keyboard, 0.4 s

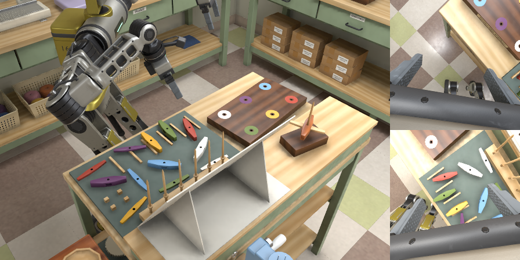R -70 687 985, 35 93 12, 33 0 -94, 110. L 78 686 1438, 30 95 -7, -24 1 -97, 110. Base. Camera 964, 0 67 74, 100 0 0

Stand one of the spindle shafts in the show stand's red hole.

B 15 -2 -14.4
